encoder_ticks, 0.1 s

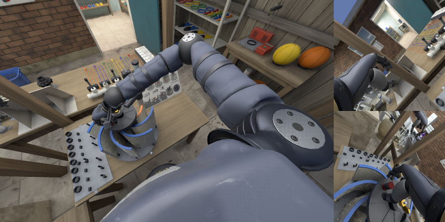R joints 89 16 -110 102 56 -40 42, 471 95 1068, 5 0 -100, 47 88 2, 50, tips 15 15 124, 24 80 125, 6 80 125, -10 40 66, -21 39 59. L joints 104 60 -131 73 135 1 -42, 710 464 1153, 49 9 -86, -85 28 -45, 34, tips 15 -22 124, 23 -71 125, 6 -71 126, -10 -40 66, -22 -39 60. Torso joints 879. Base. Head -30 58. Camera 110 -34 1576, 46 -27 -85, -51 -86 0
3057,2227,800,3211,2680,1597,2530,50,15,15,124,24,80,125,6,80,125,-10,40,66,-21,39,59,3226,2731,553,2879,3586,2063,1570,34,15,-22,124,23,-71,125,6,-71,126,-10,-40,66,-22,-39,60,879,0,0,2048,1702,2709

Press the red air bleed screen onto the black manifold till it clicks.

3093,2263,819,3261,2702,1579,2526,59,15,10,124,24,84,125,6,84,125,-10,40,66,-22,40,59,3230,2730,548,2881,3588,2065,1571,34,15,-22,124,23,-71,125,6,-71,125,-10,-40,66,-21,-39,59,879,0,0,2048,1702,2709
